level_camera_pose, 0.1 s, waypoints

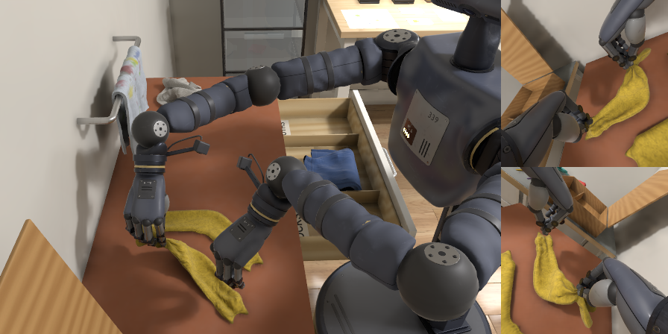R -182 726 659, 0 100 -3, -4 -3 -100, 0, tips 15 44 124, 22 52 126, 4 48 126, -13 47 122, -28 49 109. L -35 725 575, -3 100 -2, 81 3 58, 0, tips 13 -46 121, 23 -49 125, 3 -49 125, -13 -51 121, -28 -53 109. Base. Camera 1550, 0 63 77, 100 0 0
R454682415500600497496497400000t500500500i500500500m500500500r500500500l500500500 L491681394497600498581503558000t500500500i500500500m500500500r500500500l500500500 B500500500

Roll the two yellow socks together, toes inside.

R454682415500600497495497400000t506538476i496476488m502487492r500501500 L491681394497600498583503555008t499515502i502485504m498486503r500490501l499490501
